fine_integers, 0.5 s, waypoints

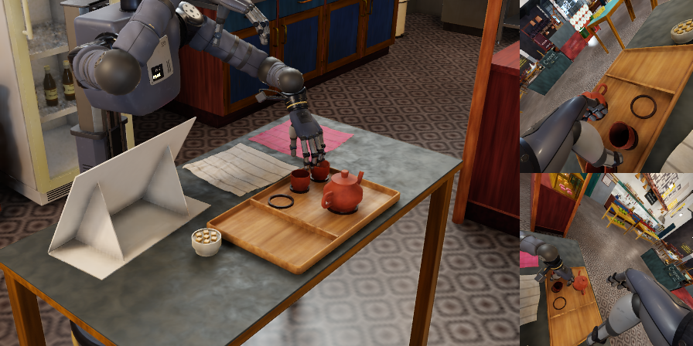R 436 -134 1283, 7 2 -100, 88 46 7, 96, tips 15 -10 124, 21 103 125, 4 103 125, -12 104 122, -28 102 103. L 535 50 905, 0 0 -100, -74 67 0, 76, tips 15 -1 124, 21 -92 125, 4 -92 125, -13 -92 121, -28 -93 107. Base. Camera 1082 -1489 1710, -36 81 -46, 92 40 0
43637,-13425,128304,16026,26483,873,9600,1505,-956,12381,2114,10297,12514,399,10300,12527,-1248,10365,12166,-2807,10234,10324,53518,4957,90499,-12735,28688,-64,7553,1496,-130,12444,2088,-9189,12541,410,-9178,12526,-1276,-9199,12136,-2783,-9343,10734,0,0,0

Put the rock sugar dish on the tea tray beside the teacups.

44428,-12302,115277,22966,20350,927,9600,1495,-975,12416,2110,10327,12538,396,10283,12532,-1254,10370,12162,-2812,10238,10322,53538,4960,90530,-12734,28688,-65,7565,1505,-96,12444,2095,-9248,12530,415,-9191,12528,-1270,-9289,12195,-2775,-9378,10730,2,0,1
